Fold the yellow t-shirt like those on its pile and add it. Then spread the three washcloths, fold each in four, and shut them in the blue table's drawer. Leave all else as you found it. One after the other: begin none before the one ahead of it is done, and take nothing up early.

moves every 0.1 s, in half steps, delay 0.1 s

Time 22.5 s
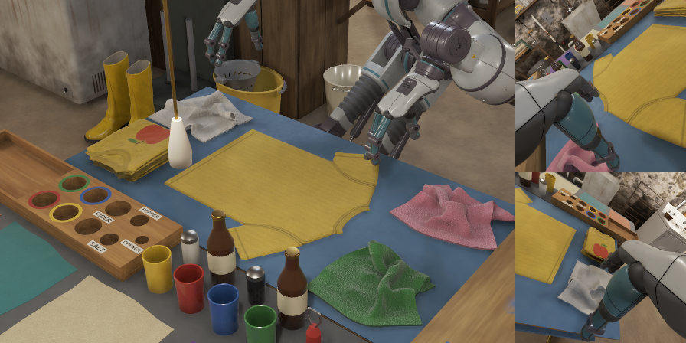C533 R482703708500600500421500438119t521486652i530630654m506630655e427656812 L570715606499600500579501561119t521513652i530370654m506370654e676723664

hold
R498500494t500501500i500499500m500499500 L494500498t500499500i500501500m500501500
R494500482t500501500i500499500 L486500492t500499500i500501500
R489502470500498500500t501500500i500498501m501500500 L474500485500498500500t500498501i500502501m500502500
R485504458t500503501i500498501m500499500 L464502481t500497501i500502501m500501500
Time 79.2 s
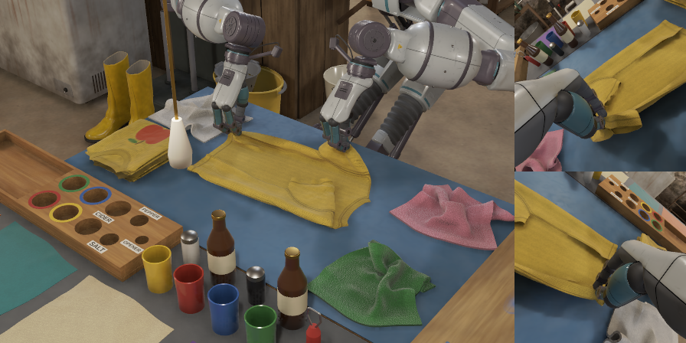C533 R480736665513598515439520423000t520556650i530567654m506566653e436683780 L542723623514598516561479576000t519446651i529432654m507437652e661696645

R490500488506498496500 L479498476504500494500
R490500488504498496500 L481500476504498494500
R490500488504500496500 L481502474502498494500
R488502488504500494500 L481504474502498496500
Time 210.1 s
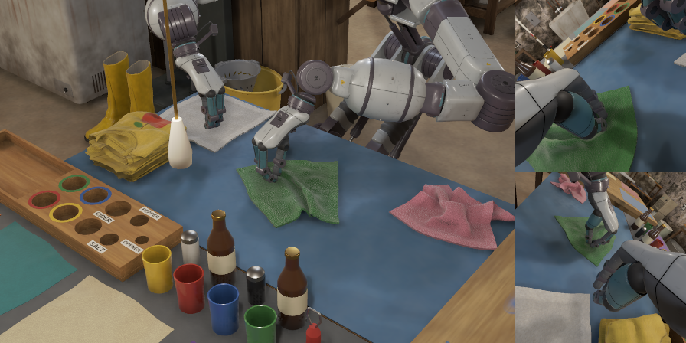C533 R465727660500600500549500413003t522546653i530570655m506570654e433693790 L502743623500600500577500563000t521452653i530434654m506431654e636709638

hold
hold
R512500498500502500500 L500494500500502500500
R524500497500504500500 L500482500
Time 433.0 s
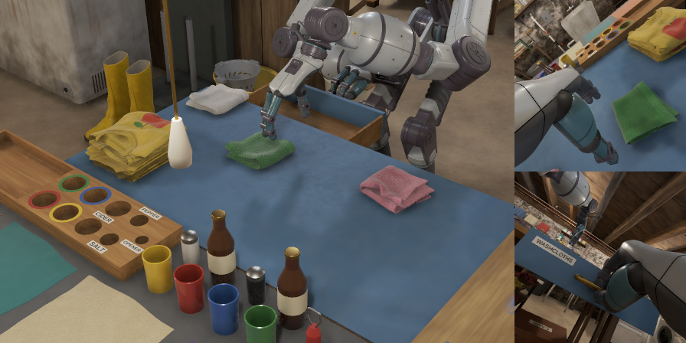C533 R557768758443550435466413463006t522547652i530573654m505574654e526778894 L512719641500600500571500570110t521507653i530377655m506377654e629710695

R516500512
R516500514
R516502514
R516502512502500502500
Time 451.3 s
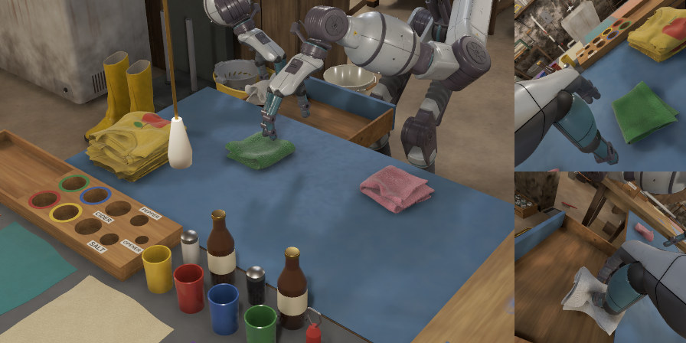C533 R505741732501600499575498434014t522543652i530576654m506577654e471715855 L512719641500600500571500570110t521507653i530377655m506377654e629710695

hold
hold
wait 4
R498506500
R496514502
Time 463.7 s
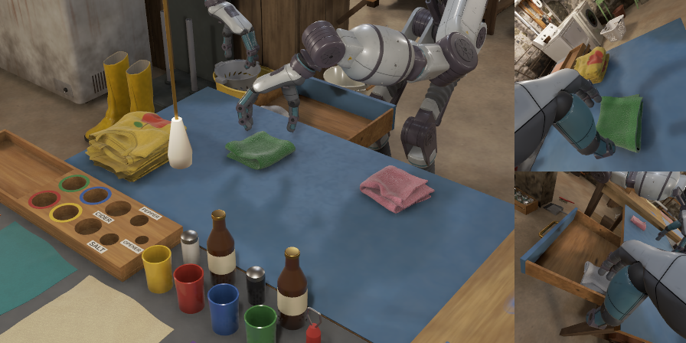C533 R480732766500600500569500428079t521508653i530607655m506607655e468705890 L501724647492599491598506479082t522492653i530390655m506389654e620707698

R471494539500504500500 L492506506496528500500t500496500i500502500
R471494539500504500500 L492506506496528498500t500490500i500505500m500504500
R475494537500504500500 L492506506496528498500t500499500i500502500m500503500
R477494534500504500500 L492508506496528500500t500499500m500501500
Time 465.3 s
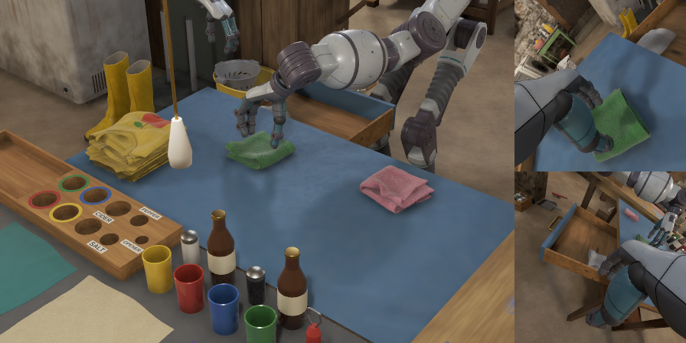C533 R467728783500600500563500422079t521508653i530607655m506607655e470700907 L496734650488599488569500428070t521487654i530397655m506396655e601696704

L502524498t500503500i500498500m500498500
L502528498
L500524498
L498518498
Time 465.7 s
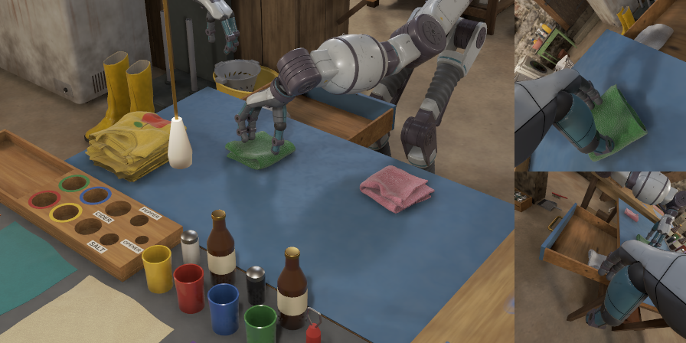C533 R467728783500600500563500422079t521508653i530607655m506607655e470700907 L496739649488598488569500427074t521489654i530395655m506395655e601698705

L500514500
L500508500
hold
hold
hold
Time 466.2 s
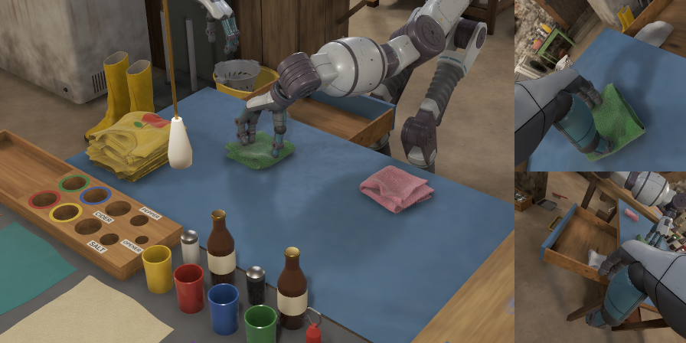C533 R467728783500600500563500422079t521508653i530607655m506607655e470700907 L496740649487598488569500427074t521489654i530395655m506395655e601698705

L500506500m499500500
hold
L500508498t500500499i500500499
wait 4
L500508500t501499501i500501501
Lm501500500
Lt501496501i500503501m501502500
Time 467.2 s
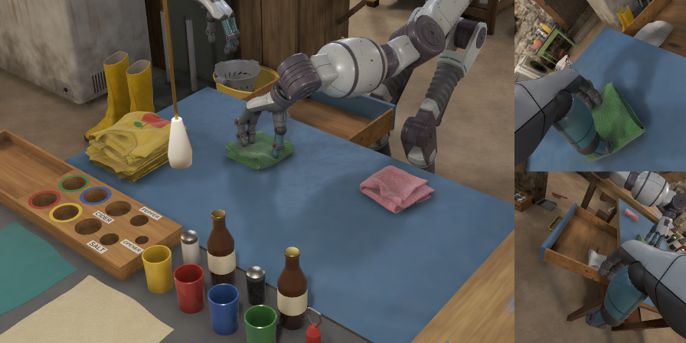C533 R467728783500600500563500422079t521508653i530607655m506607655e470700906 L496741649487598488569500427075t521490653i530395654m505395654e601699705

Lt501495500i500503500m500501500
Lt501487500i500508500m500504500
L500508498t502480498i500514499m500506499
Lt502476497i500518499m500509499
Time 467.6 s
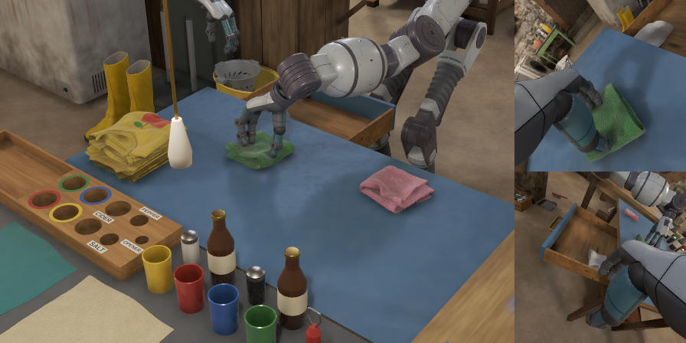C533 R467728783500600500563500422079t521508653i530607655m506607655e470700907 L496741649487598488569500427059t521478653i530400655m506399654e600699705

L500508498t501483497i500515498m500509499
Lt500492499i500509499m500507500
Lt500502501i500501500m500502500
Lt499511502i500495501m500498501
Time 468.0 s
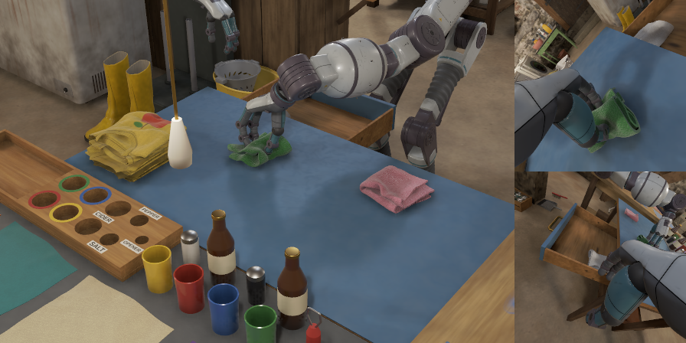C533 R467728783500600500563500422079t521508653i530607655m506607655e470700907 L496741649487598488569500427034t522464651i529412653m506407653e600699705

Lt499516502i500491501m500496501
Lt499515501i501491501m500496501
Lt500512501i501491501m500496501
Lt500509500i501492501
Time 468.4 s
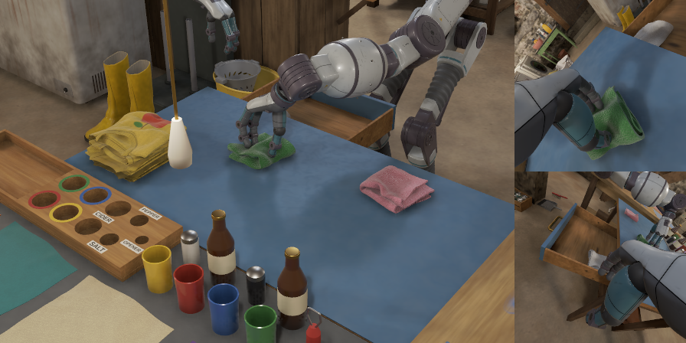C533 R467728783500600500563500422079t521508653i530607655m506607655e470700906 L496741649487598488569500428056t521480653i530406654m506403654e600698705

Lm500498500
Lt500499500i500499500m500501500
Lt501493500i500502500
Lt501484499i500508499m500505499
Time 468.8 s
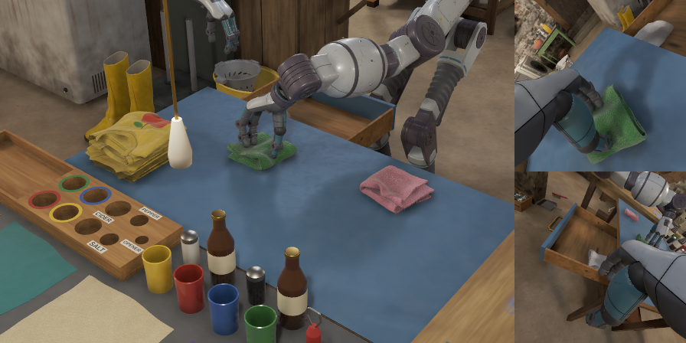C533 R467728783500600500563500422079t521508653i530607655m506607655e470700907 L496741649487598488569500427059t521483653i530403654m506403655e600698705

Lt502476496i500514498m500507498
L500510498t502474495i500517497m500509498
Lt502480496i500515498m500509499
Lt500492499i500508499
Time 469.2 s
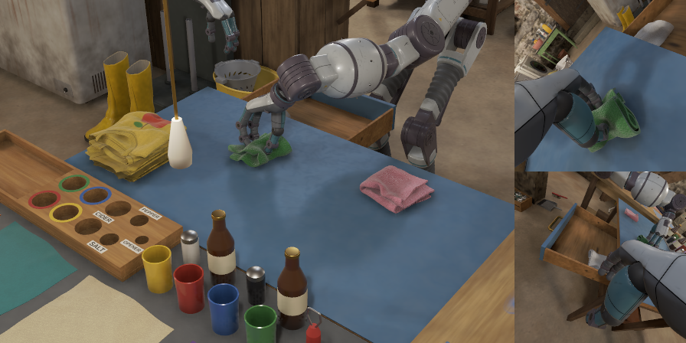C533 R467728783500600500563500422079t521508653i530607655m506607655e470700907 L495741649487598488569500427026t523460650i530416653m506411653e600698705

Lt500499500i500504500
Lt500500501i500504500m500503500
Lt500503501i500502501m500501501
Lt500507501i500498501m500498501
Lt499510501i500494501m500497501
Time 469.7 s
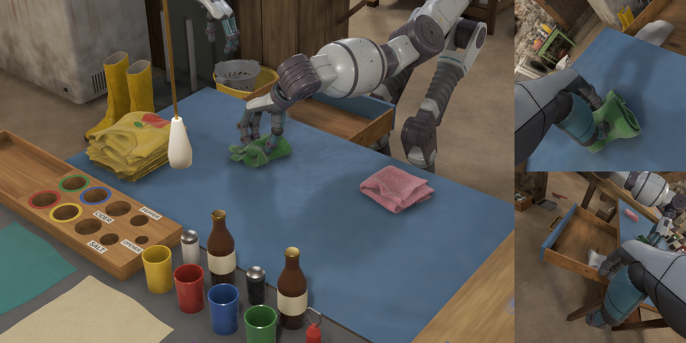C533 R467728783500600500563500422079t521508653i530607655m506607655e470700907 L496741649487598488569500427029t522465652i530416654m506414654e600698705

Lt500510502m500497501
Lt500508501i500494501m500497501
Lt500506501i500494501
Li501494500
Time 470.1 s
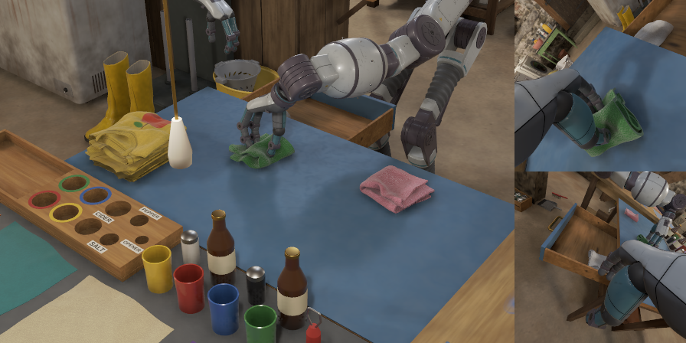C533 R467728783500600500563500422079t521508653i530607655m506607655e470700906 L496741649487598488569500428042t521474653i529413654m506411654e600698705

Lt500498500i501498500m500501500
Lt501494499i500501500
Lt501487498i500506500m500504499
Lt502480496i500511498m500506498
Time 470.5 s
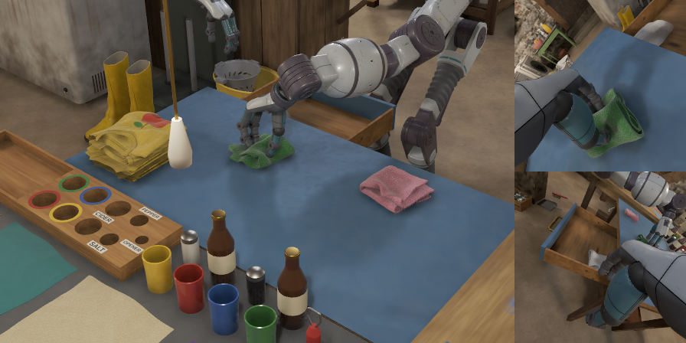C533 R467728783500600500563500422079t521508653i530607655m506607655e470700907 L496741649487598488569500427037t522470653i530414654m506412654e600698705

Lt502477494i500514497m500507498
Lt502480494i500514496m500507498
Lt502483495i500513497m500507499
L500510498t502484495i500513497
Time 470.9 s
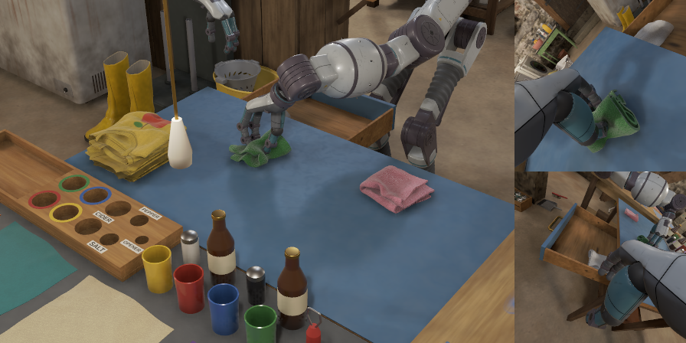C533 R467728783500600500563500422079t521508653i530607655m506607655e470700907 L495741649487598488569500427019t522459651i530420653m506418653e600698705

Lt502483495i500513497m500506499
L500508498t502482494i500514496m501507498
Lt502481494
Li499514496m500507498
Li499515496
Lt502481493
Lt502480493m500507498
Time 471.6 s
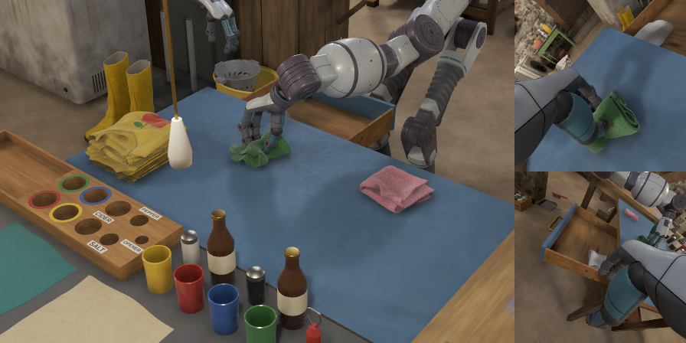C533 R467728783500600500563500422079t521508653i530607655m506607655e470700907 L495741649487598488569500427016t521458651i529422653m506421653e600698705

hold
hold
Lt503479493i500515495m501507498
hold
hold
Lm500507498
hold
Li500516496
Lt503478493m500508498
Li500516495
hold
L502510498t503476492i500517494m501509497
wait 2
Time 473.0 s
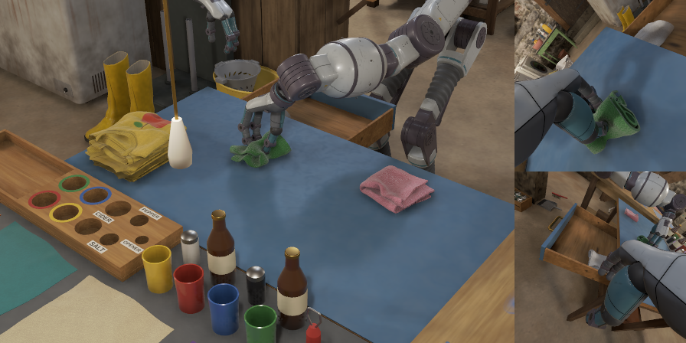C533 R467728783500600500563500422079t521508653i530607655m506607655e470700907 L495741649487598488569500428015t522458652i530423654m506422654e600698705

hold
L502492500
L504476502
L508466508
L512462514
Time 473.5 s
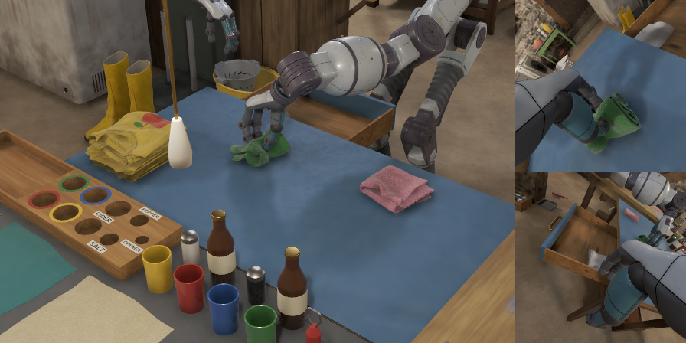C533 R467728783500600500563500422079t521508653i530607655m506607655e470700906 L496738649488598488569500428014t522458652i530424654m506423654e602698704

L513462528t502476491
L515468544m500508497
L517478554
L517482558
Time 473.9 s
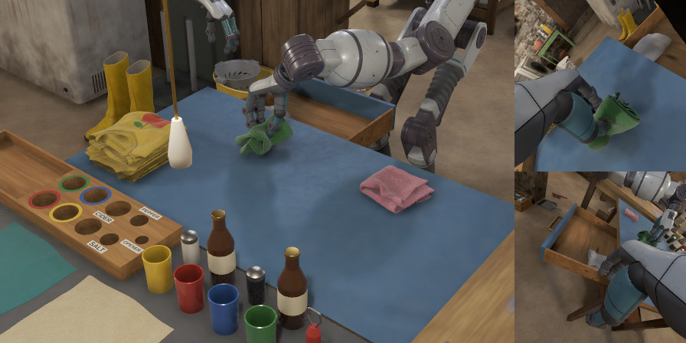C533 R467728783500600500563500422079t521508653i530607655m506607655e470700907 L498731655488598487569499428014t522458652i531424654m506424654e607703702

L517490558502500500500
L515498556502498500500e536534495
L513502554
L511500556502498500500
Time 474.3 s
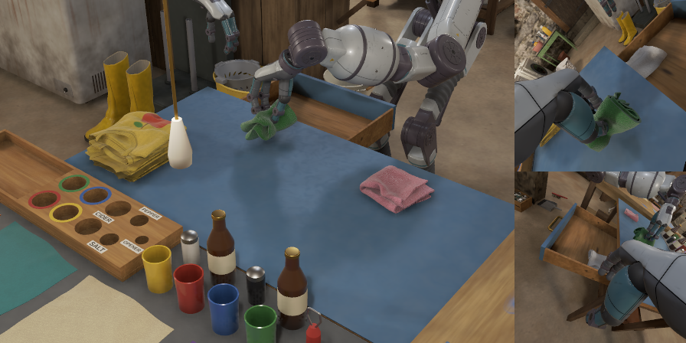C533 R467728783500600500563500422079t521508653i530607655m506607655e470700907 L502728669488598487570499428014t522458653i530424654m506424654e617713700

L511502558502498500500
R500500500 L509502556502498500500
L509502558502498500500
L507500558502498500500
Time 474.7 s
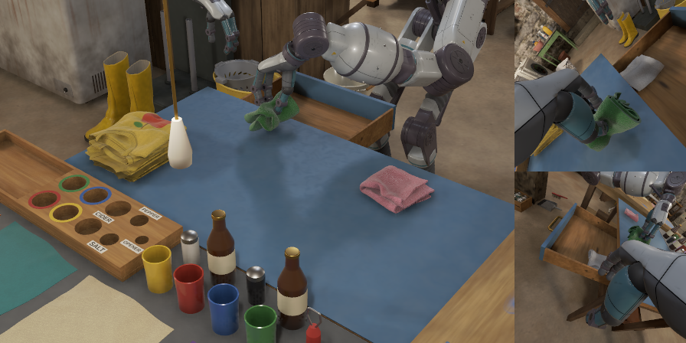C533 R467728783500600500563500422079t521508653i530607655m506607655e470700907 L504728681488598487571499430014t522458653i531424654m506424654e622720701

L507502560502498500500
L507502558502496500500
L509504558
L509502558500498498500
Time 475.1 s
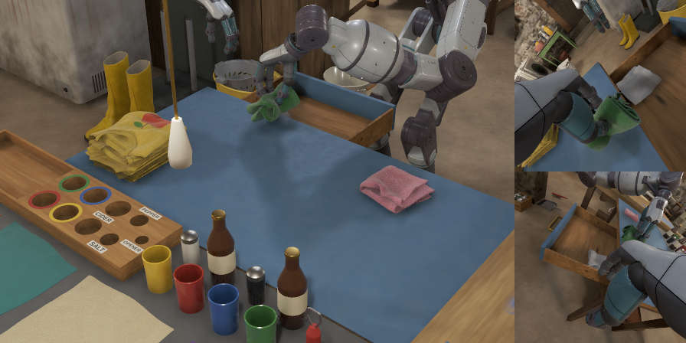C533 R467728783500600500563500422079t521508653i530607655m506607655e470700907 L505729694488598487573500431014t522458652i531424654m506424654e625725703

L509502560500498498500
L509502560502498500500
L509502558502498500500t503475491
L511504556502498500500
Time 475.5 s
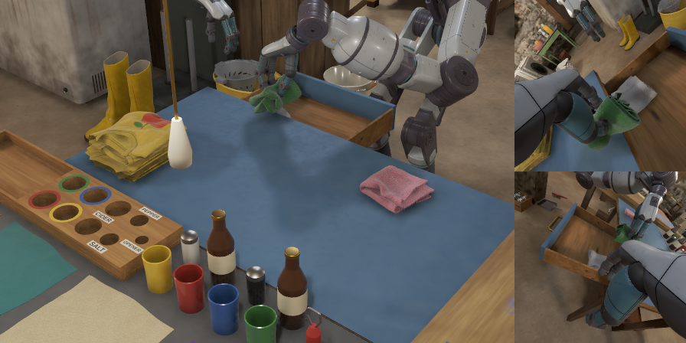C533 R467728783500600500563500422079t521508653i530607655m506607655e470700907 L507729707488598487574500433014t521458652i531424654m506424654e626729704

L511504556500498500500i499516494
L513502556500498500500
L515502556
L517506556502498500500
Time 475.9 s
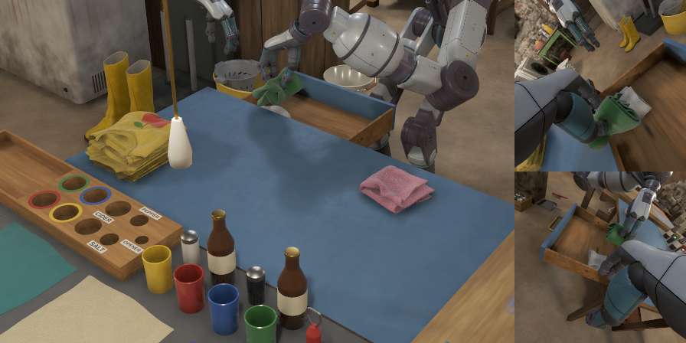C533 R467728783500600500563500422079t521508653i530607655m506607655e470700906 L509730720489598486575499434014t521458653i530424654m506424654e628733706

L517506558
L519508558
L521510560
L521512558
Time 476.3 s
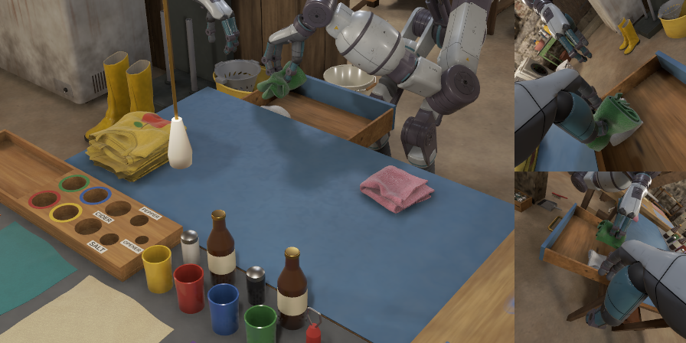C533 R467728783500600500563500422079t521508653i530607655m506607655e470700906 L513731732489598486576500435014t521458652i530424654m506424654e630738708

L521514558
L521516556
L521516554
L519518550
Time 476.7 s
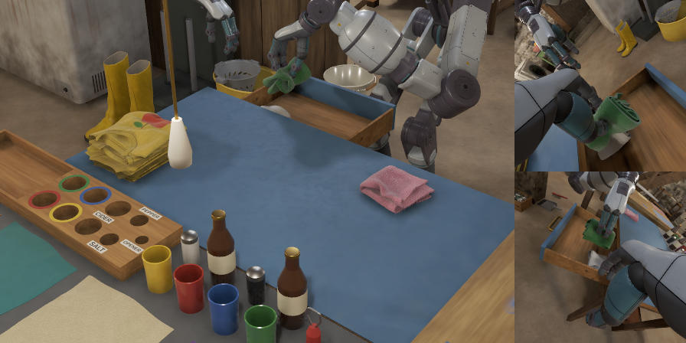C533 R467728783500600500563500422079t521508653i530607655m506607655e470700906 L517735745489598486576500434014t521458652i530424654m506424654e631742711

L519520544
L517524540
L515530534
L511536530
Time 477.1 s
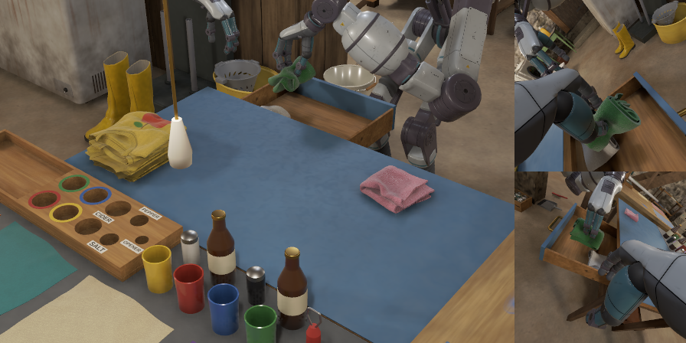C533 R467728783500600500563500422079t521508653i530607655m506607655e470700907 L521739754489598487576500434014t521458652i530424654m506424654e634747713

L509544524
L510546520
L508540514
L506530510
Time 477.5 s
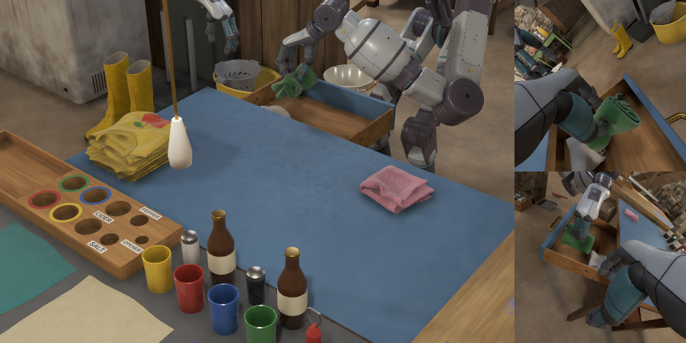C533 R467728783500600500563500422079t521508653i530607655m506607655e470700907 L523749759489598487576499434014t521458652i530424654m506424654e638752716

L502516506
hold
hold
hold
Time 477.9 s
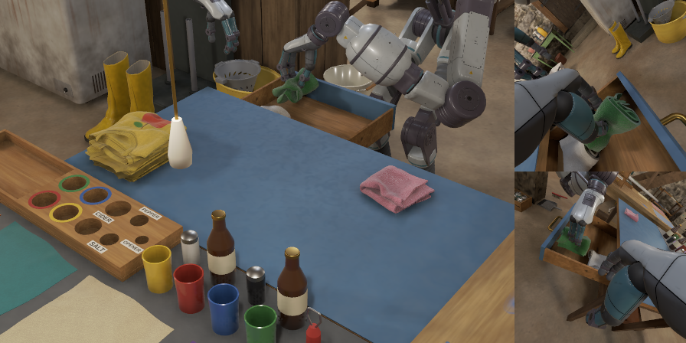C533 R467728783500600500563500422079t521508653i530607655m506607655e470700907 L523752760489598487575500434014t521458652i530424654m506424654e639753717

hold
hold
L504508496
L508518494
L512526490
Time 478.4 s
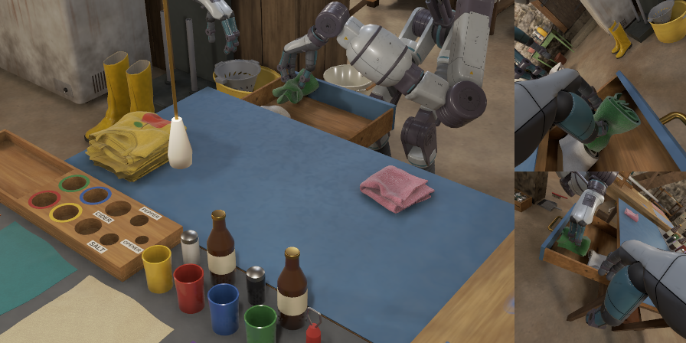C533 R467728783500600500563500422079t521508653i530607655m506607655e470700907 L524754760489598487575500434014t521458652i530424654m506424654e640753717

L514530488
L516530486
L520528486
L522526484
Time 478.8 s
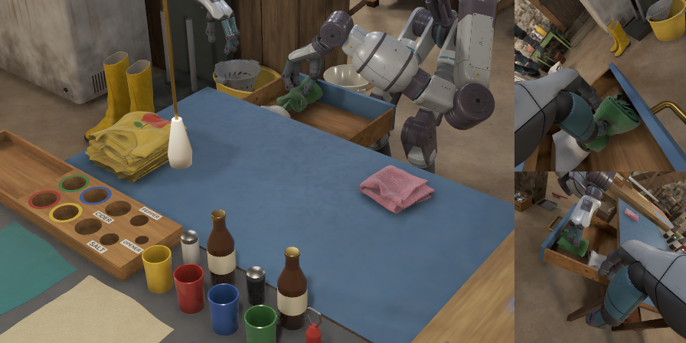C533 R467728783500600500563500422079t521508653i530607655m506607655e470700907 L528760757489598487576500434014t521458652i530424654m506424654e647755717

L520524484502502500500
L518518484
L514514488500500500500
L508508494
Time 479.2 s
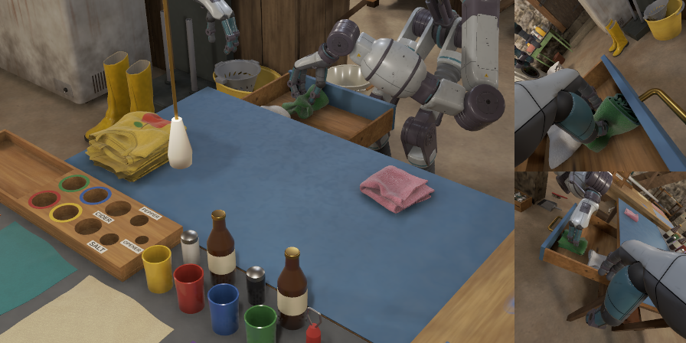C533 R467728783500600500563500422079t521508653i530607655m506607655e470700907 L531764754489599488575500434014t521458652i530424654m506424654e653756717

hold
hold
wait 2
L500502500
L500504500
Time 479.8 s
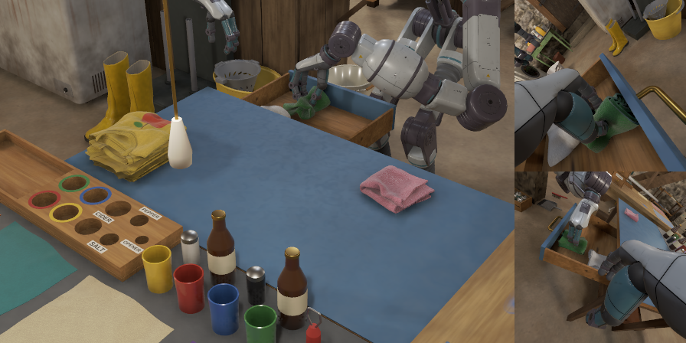C533 R467728783500600500563500422079t521508653i530607655m506607655e470700907 L532764754489599487575500434013t521458652i530425654m506424653e655757717

L500506498
L500506498
hold
L500504500
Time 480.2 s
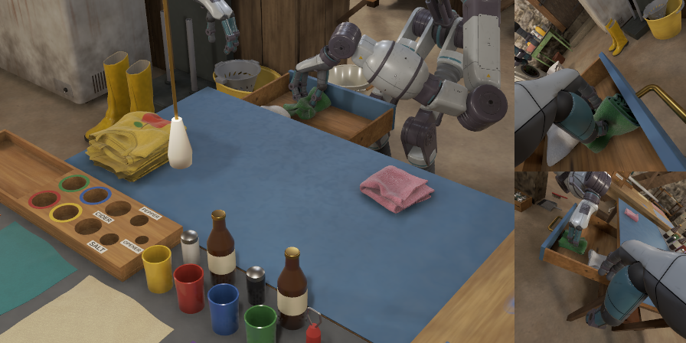C533 R467728783500600500563500422079t521508653i530607655m506607655e470700906 L532765754489599487575500434013t521458652i530425654m506424653e655757718

hold
L498504500
hold
Li499516495
hold
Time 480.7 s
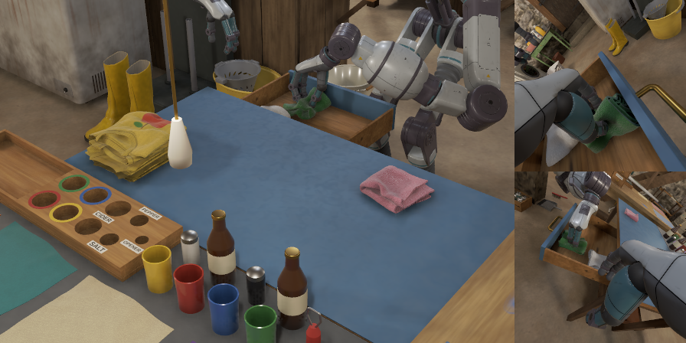C533 R467728783500600500563500422079t521508653i530607655m506607655e470700906 L532766754489599487575500434013t521458653i530425654m506425653e655757718

hold
L500502498i499516494
L500504498m500508497
hold
L500504500
L500504500
hold
L500504500
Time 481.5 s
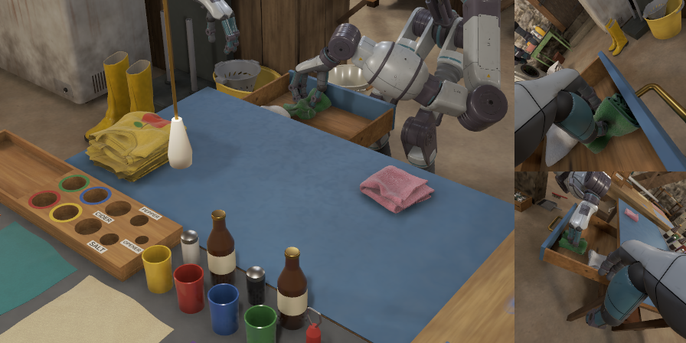C533 R467728783500600500563500422079t521508653i530607655m506607655e470700907 L532766754489599487575500434013t520458653i529425654m506425653e655757718

L500506500
hold
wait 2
L500500500
hold
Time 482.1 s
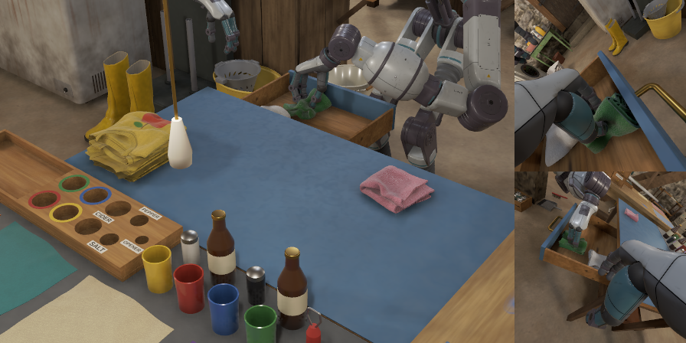C533 R467728783500600500563500422079t521508653i530607655m506607655e470700907 L532766754489599487575500434013t520459653i529425654m506425653e655757718

hold
hold
L500500500
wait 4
L500504498t504476492i500515495m500506498
L498508498t502486496i501509497m500503499
Lt501501500i501498500m500496501
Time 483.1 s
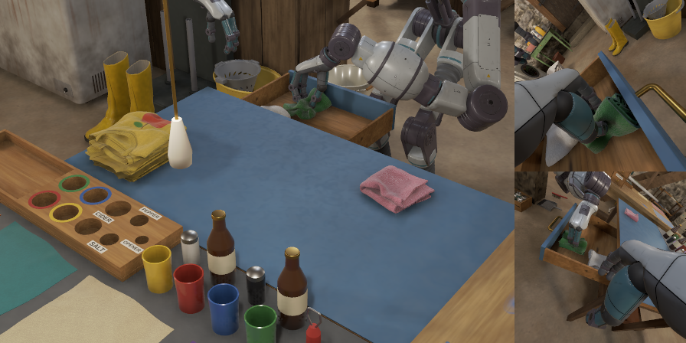C533 R467728783500600500563500422079t521508653i530607655m506607655e470700907 L532766753489599487575500434013t520459653i529425654m506425653e655757718

Lt501502500i501497500m500497501
L500504498502500502500t501506500i500494501m500494501
Lt501502500i500497501m500497501
Lt501505500i500494501m500494501
